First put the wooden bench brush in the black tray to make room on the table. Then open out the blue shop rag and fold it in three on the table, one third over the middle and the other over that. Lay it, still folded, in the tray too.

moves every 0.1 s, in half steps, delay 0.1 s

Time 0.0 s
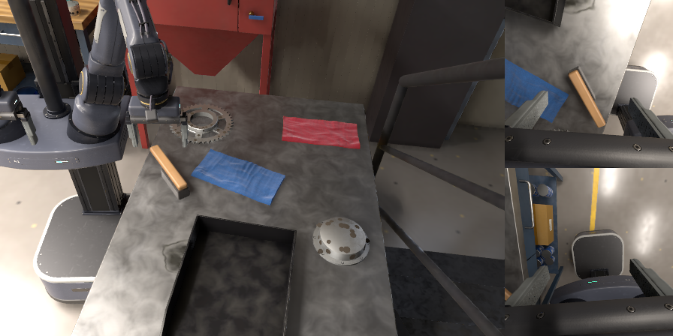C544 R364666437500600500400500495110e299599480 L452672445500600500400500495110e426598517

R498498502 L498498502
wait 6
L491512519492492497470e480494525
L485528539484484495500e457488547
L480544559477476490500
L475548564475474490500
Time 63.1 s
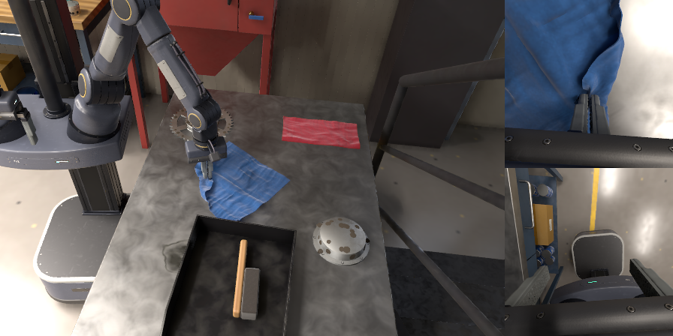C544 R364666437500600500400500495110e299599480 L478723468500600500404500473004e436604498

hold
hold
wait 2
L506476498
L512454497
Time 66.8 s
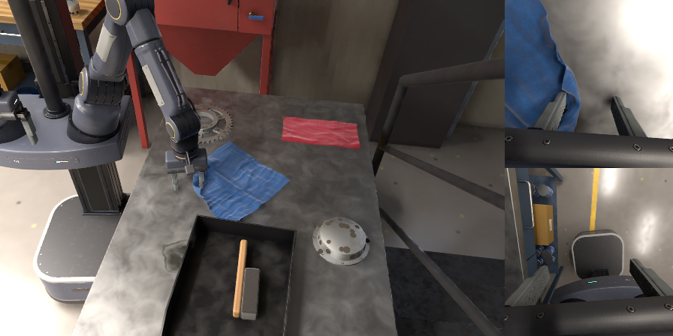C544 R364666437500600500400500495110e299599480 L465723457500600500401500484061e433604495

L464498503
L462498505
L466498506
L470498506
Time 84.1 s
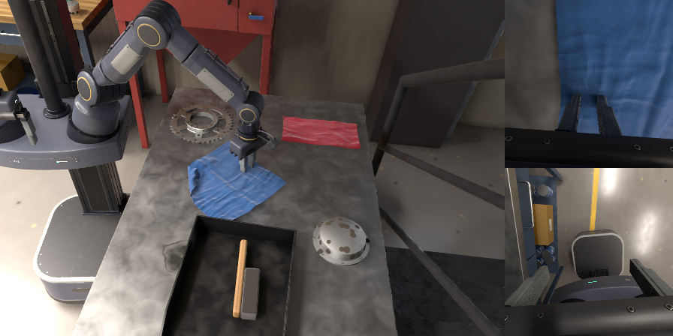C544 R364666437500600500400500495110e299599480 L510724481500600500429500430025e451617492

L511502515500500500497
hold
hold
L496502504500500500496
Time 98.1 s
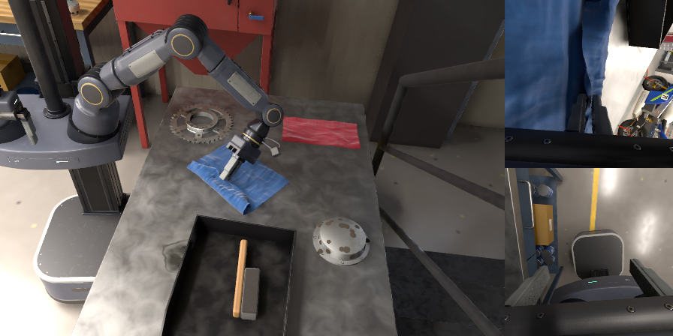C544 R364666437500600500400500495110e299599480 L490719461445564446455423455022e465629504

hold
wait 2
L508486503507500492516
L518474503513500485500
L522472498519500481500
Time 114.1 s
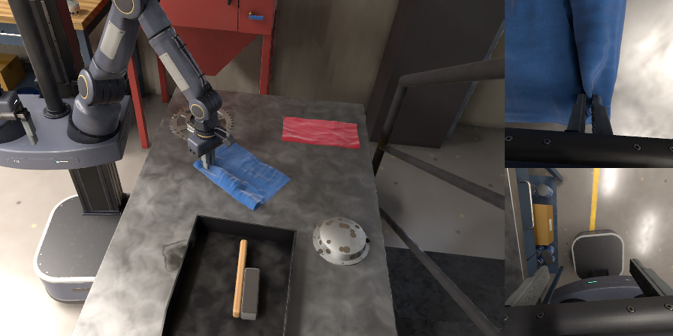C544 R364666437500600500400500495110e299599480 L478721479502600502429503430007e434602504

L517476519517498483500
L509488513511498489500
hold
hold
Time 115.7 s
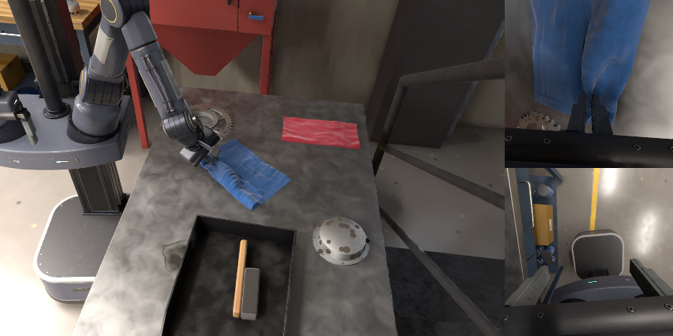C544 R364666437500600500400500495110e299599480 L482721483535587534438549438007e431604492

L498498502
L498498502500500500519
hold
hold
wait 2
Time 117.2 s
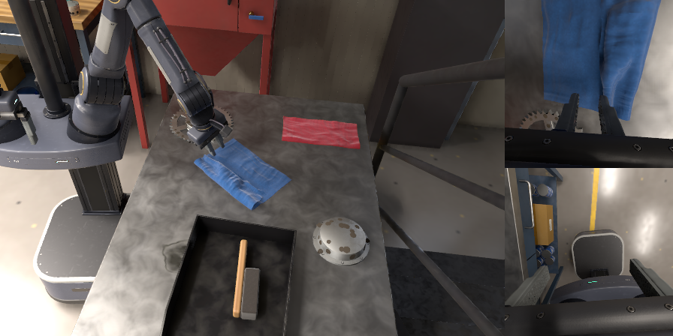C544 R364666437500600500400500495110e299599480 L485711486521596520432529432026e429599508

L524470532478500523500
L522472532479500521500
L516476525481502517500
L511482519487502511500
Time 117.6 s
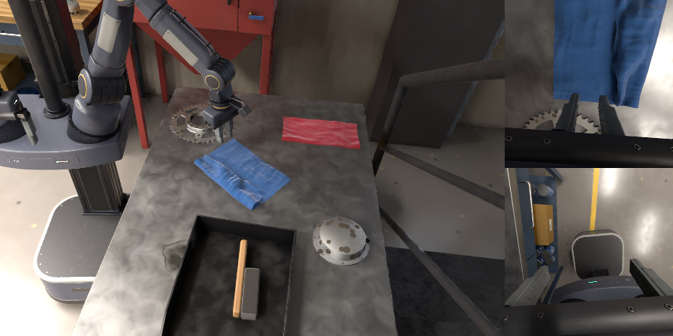C544 R364666437500600500400500495110e300599480 L491704493504600504429506429026e429599512

L505490510494500506500
hold
hold
hold
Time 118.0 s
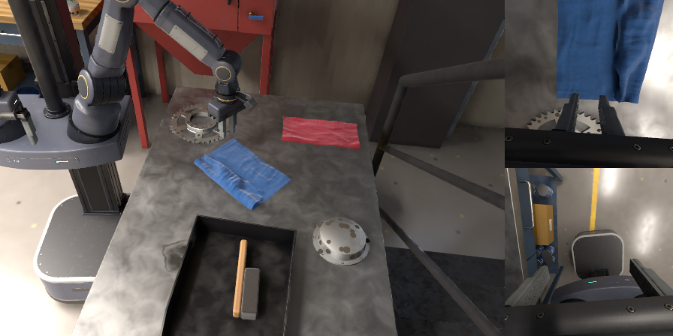C544 R364666437500600500400500495110e299599480 L492703495500600500429500430026e430599512

L480512493
L461528483502500498500
L447542478
L442550474502500498500
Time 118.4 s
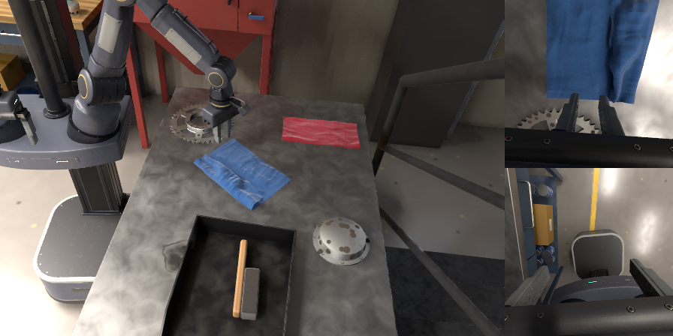C544 R364666437500600500400500495110e299599480 L486707492501600501429501430026e429599513

L459552483502500498500
L478550492
L490540497
L494526500
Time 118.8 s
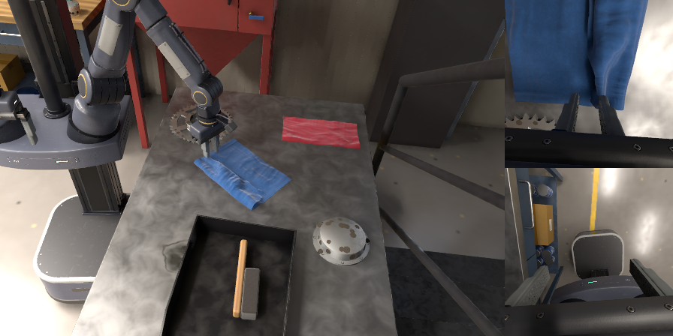C544 R364666437500600500400500495110e300599480 L479719488502600502429503430026e431600509

L496518502
L496514502
L496508502
hold
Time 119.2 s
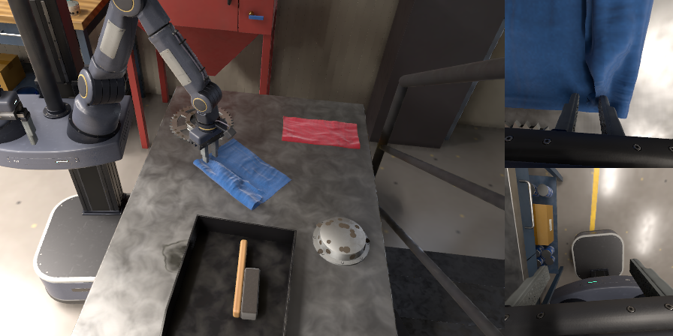C544 R364666437500600500400500495110e299599480 L479723488502600502429503430026e434602505

hold
hold
L500498502500500498474
hold
L498498502500500500500
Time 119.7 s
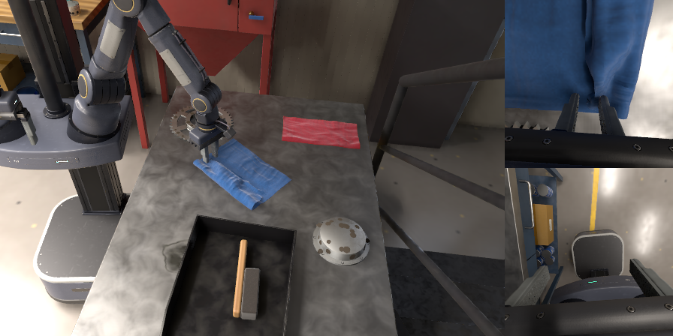C544 R364666437500600500400500495110e299599480 L479723488503600502429503430026e434602505

hold
hold
hold
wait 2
L498494504489500509500
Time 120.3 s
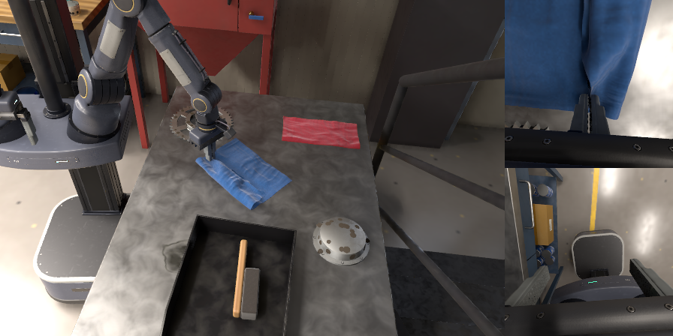C544 R364666437500600500400500495110e300599480 L479723488502600502429503430002e434602505

L500488506481500521500
L503486510476500524500
L503488510474500526500
L505490510472500526500
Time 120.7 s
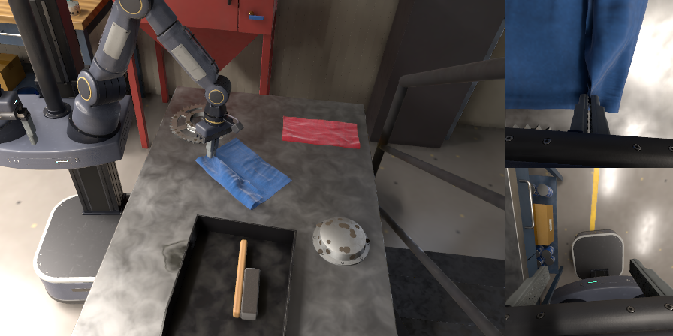C544 R364666437500600500400500495110e299599480 L479721490487598488430483431002e436603506

L507490513472500524500
L505492514474500524500
L503494514479500521500
L501496508487500511500
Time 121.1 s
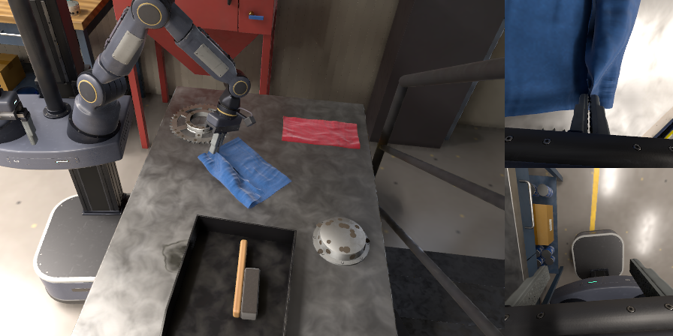C544 R364666437500600500400500495110e299599480 L481720492468589468437455437002e447610505

hold
L498498502
L498498502500500500500
hold
L500500502498500502500
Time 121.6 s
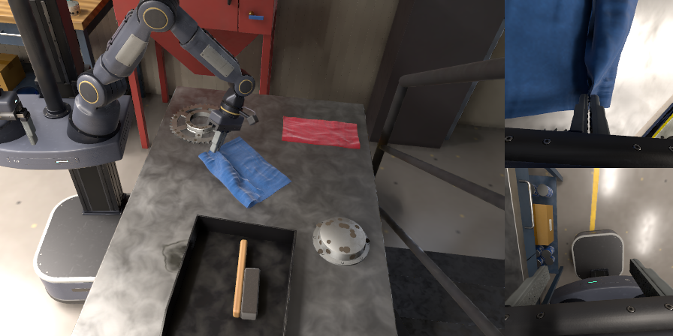C544 R364666437500600500400500495110e299599480 L481719493466588466437452438002e448611505

L500504502491500507500
L502506502485500513500
L502504504489500511500
hold
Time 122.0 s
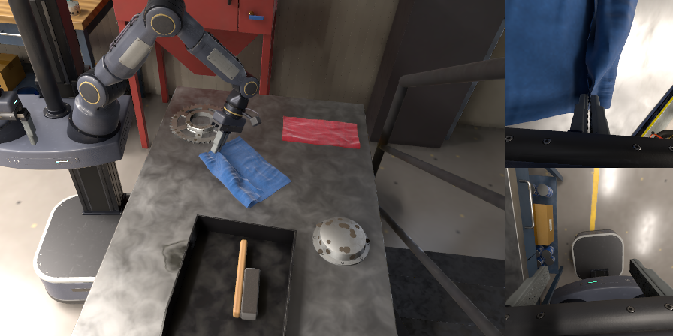C544 R364666437500600500400500495110e299599480 L482721493461583461441444442002e452614505

hold
L496498500500500498516
hold
hold
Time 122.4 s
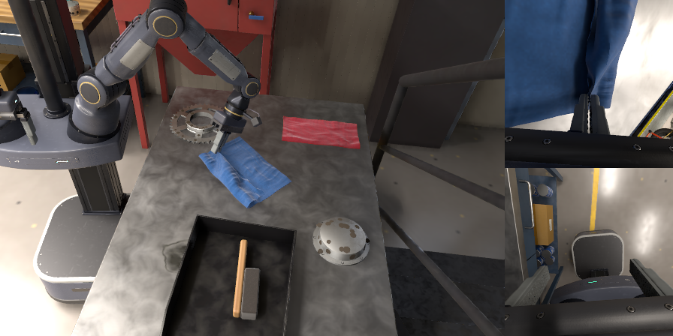C544 R364666437500600500400500495110e299599480 L482721493460583460441444442002e453615505

hold
hold
hold
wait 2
L511478513509500493512
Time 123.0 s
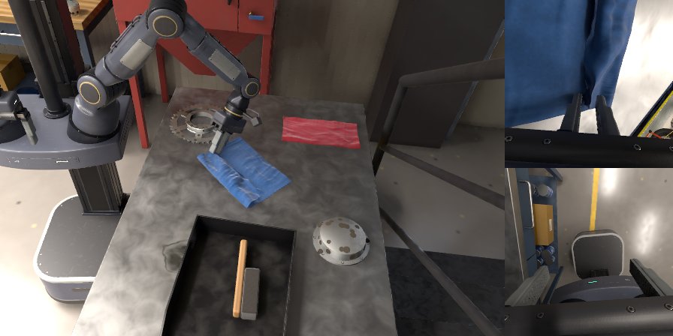C544 R364666437500600500400500495110e299599480 L482721493460583460441444442018e453615505

L527456522515502485500
L533450520520504477500
L537456519524504474500
L539460513526506474500
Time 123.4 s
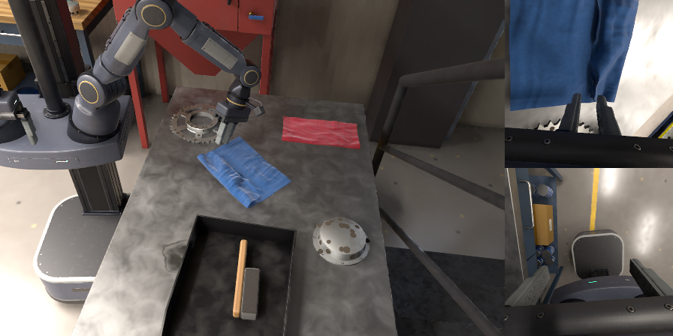C544 R364666437500600500400500495110e299599480 L488712496471591471434459437028e446609506

L541462511526506474500
L539464509524508472500
L535464509524508474500
L532468508520506477500
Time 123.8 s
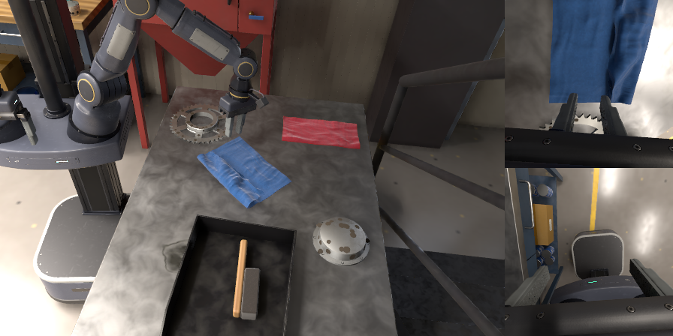C544 R364666437500600500400500495110e299599480 L497704498490599491425486436030e438604508

L524476506513504483500
L512488503509502491500
hold
L498498502
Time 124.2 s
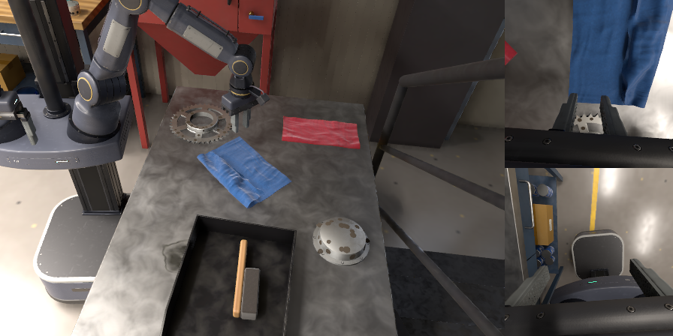C544 R364666437500600500400500495110e299599480 L502700499500600500422501437030e435602509

hold
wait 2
L503522518498500502500
L510546533
L513566541498502502500
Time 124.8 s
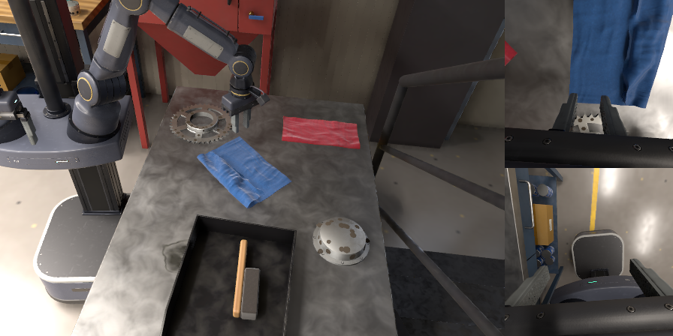C544 R364666437500600500400500495110e299599480 L502702500500600500422500437030e436603508

L513576543498502504500
L508570529498500502500
L503556512
L498538504
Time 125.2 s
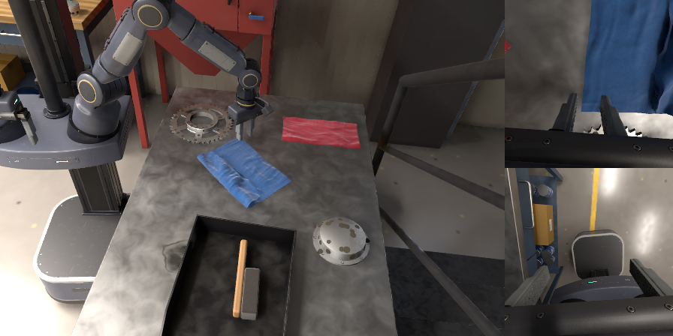C544 R364666437500600500400500495110e299599480 L505718508497600498422497438030e446610504

L496522502
L498510502
hold
hold
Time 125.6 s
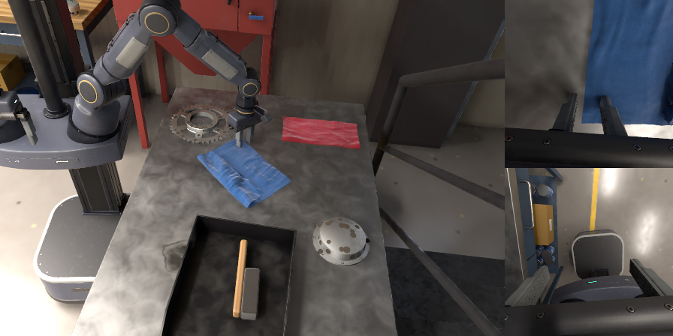C544 R364666437500600500400500495110e299599480 L505724508498600498422497438031e449612503

hold
hold
L498502502
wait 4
L498502502500500500469
hold
L498500502
hold
hold
hold
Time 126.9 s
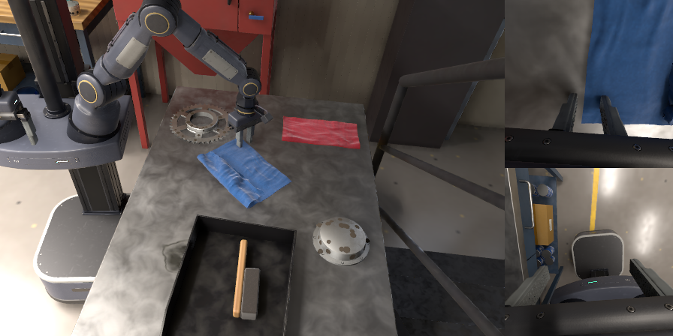C544 R364666437500600500400500495110e300599480 L505724508498600498422497438018e449612503

hold
hold
L498502502
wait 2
L498498502
Le501498510
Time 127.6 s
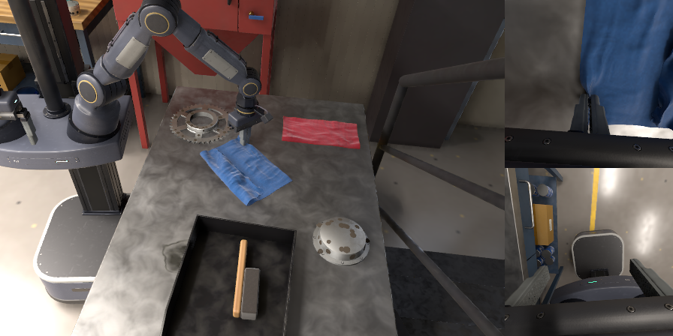C544 R364666437500600500400500495110e299599480 L505724508498600498422497438002e449612503

hold
L498498502502500498500e499496516
L498494500507500490500
L498492502513500481500
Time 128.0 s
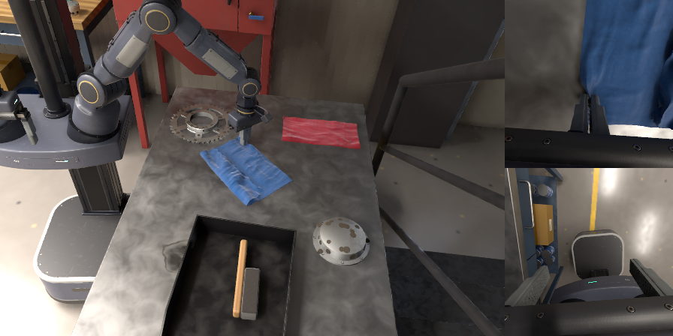C544 R364666437500600500400500495110e299599480 L505724508498600499422498438002e449612505

L496486502520500475500
L496484502522500473500
L498484500524500472500
L498484500524500472500
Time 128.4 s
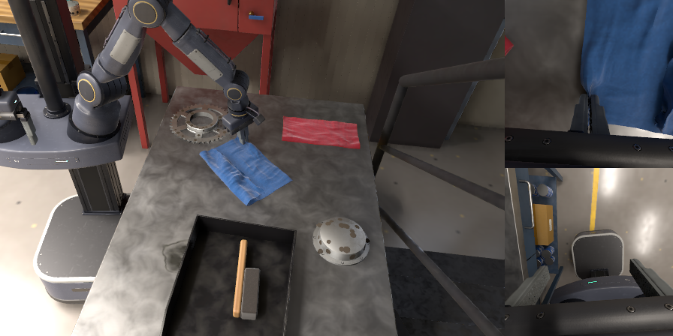C544 R364666437500600500400500495110e299599480 L505722508515598512423519439002e442607504

L496486498522500471500
L494488498522500473500
L494490496522500473500e469508422
L494488494522500471500e461518397
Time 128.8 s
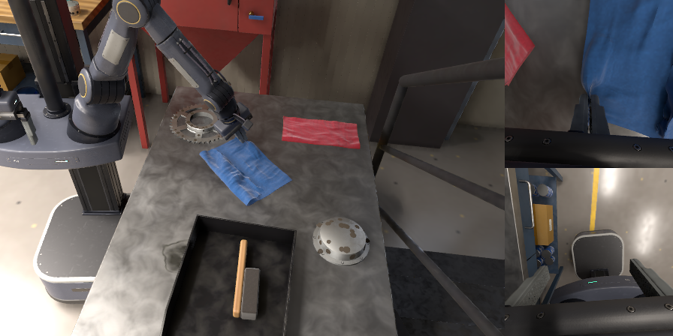C544 R364666437500600500400500495110e299599480 L504719508534590528430544445002e436605496

L494486494522500471500
L492486493522498471500
L489486489522498469500
L483486483522500471500
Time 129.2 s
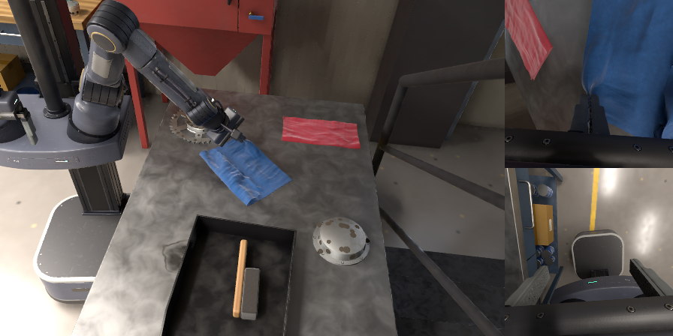C544 R364666437500600500400500495110e299599480 L503717506552575542441567454002e425611471

L476484476522500471500
L470484470520500473500
L464488465513500485500
L464492469506500494500
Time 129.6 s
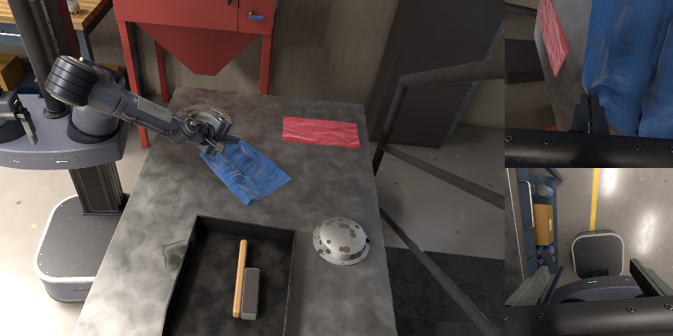C544 R364666437500600500400500495110e299599480 L498714500566554552458584466002e405631446

L479496484
hold
L498500502
hold
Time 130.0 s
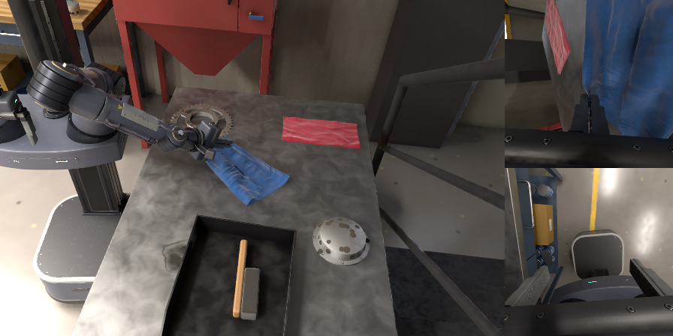C544 R364666437500600500400500495110e299599480 L494713496567551553460586468002e399631446

hold
hold
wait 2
L475502484498500502500
L452504469493500508500
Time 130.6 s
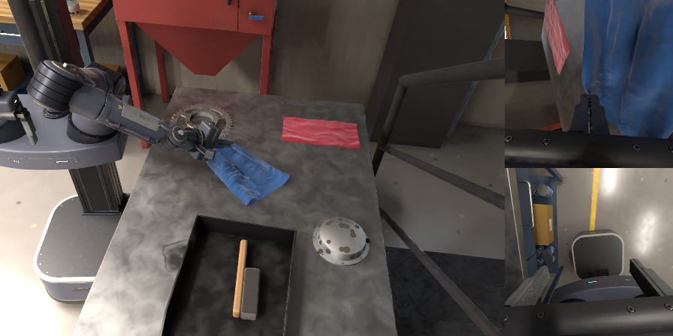C544 R364666437500600500400500495110e299599480 L493713495567552553459586468002e399631446

L442508468487500517500
L446514476480500525500
L461514487480498525500
L476512492482500521500
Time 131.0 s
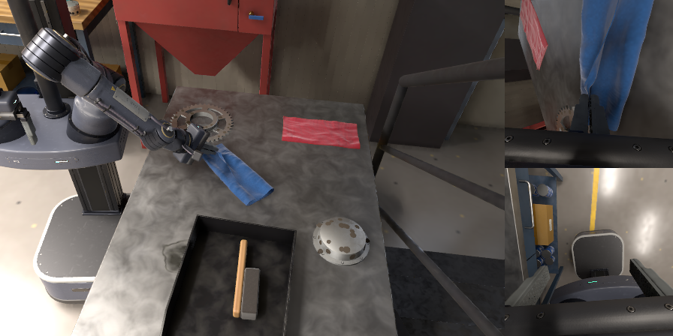C544 R364666437500600500400500495110e299599480 L481716489557568546447573458002e399614460

L488506497489500511500
hold
hold
hold
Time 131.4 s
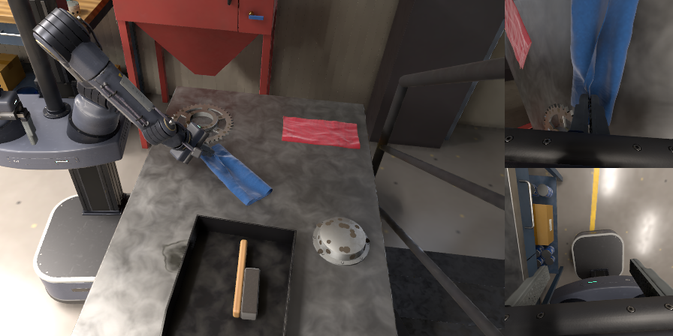C544 R364666437500600500400500495110e299599480 L479717488554573542443568455002e402611464

hold
hold
L500498502
hold
L500500502
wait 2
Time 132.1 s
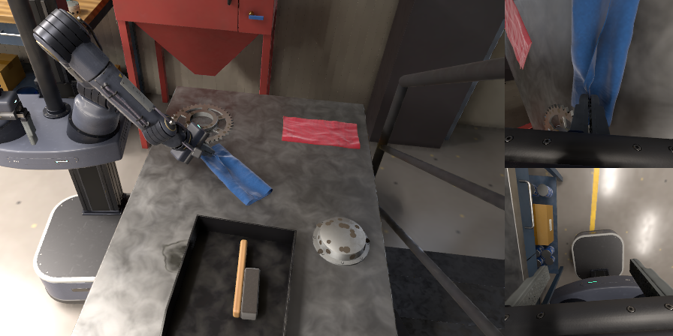C544 R364666437500600500400500495110e299599480 L480717488554573542443569455002e402611464

hold
L484496505502500496500
L473494508507500492500
L477494506
hold
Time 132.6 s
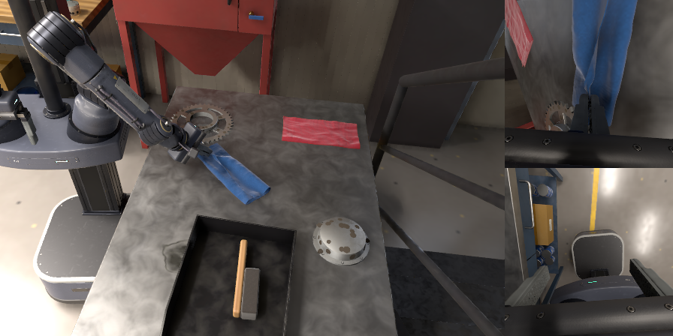C544 R364666437500600500400500495110e299599480 L477717489556570544445571456002e398612462

hold
hold
hold
hold
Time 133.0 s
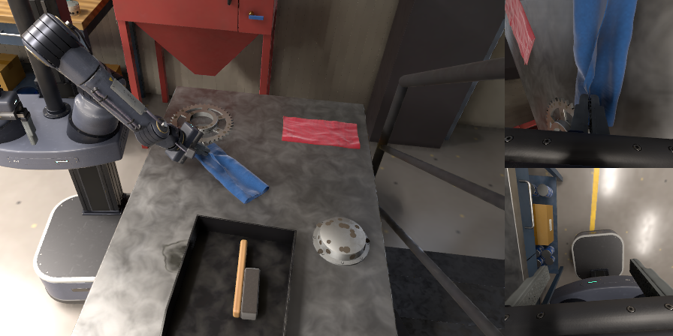C544 R364666437500600500400500495110e299599480 L476716489556570545445572457002e397612462

L498500500
hold
L498498500
hold
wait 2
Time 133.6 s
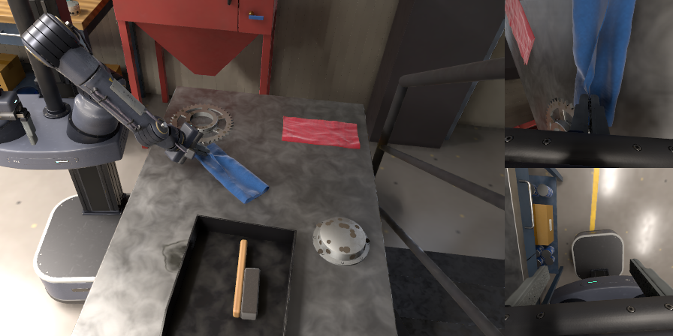C544 R364666437500600500400500495110e299599480 L476716488556570545445572457002e396612462

L496504500494500506500
L496508498489500511500
L496506500493500510500
L498500500498500504500
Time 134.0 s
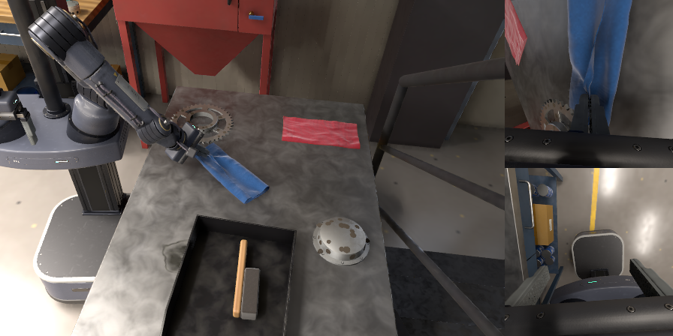C544 R364666437500600500400500495110e299599480 L476718488552575541441566453002e401609466

hold
hold
L498498502500500500518
hold
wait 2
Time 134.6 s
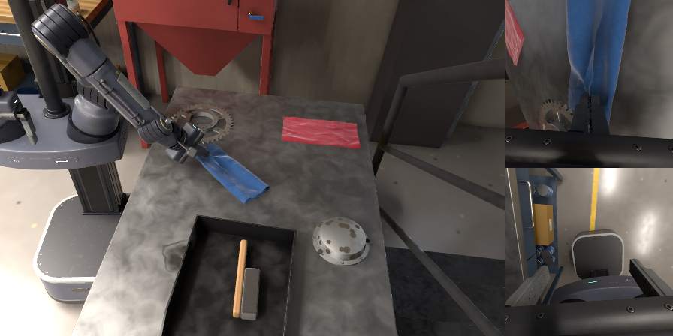C544 R364666437500600500400500495110e299599480 L476718488552575541441566453002e401609466

hold
hold
hold
hold
L493478487498506506500
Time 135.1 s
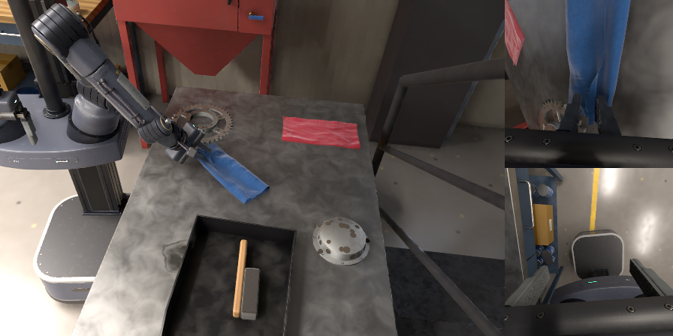C544 R364666437500600500400500495110e299599480 L476718488552575541441566453020e401609466

L490458475497514512500
L498452472497522516500
L510458473499528516500e539460601
L518462475501530516500e546472593
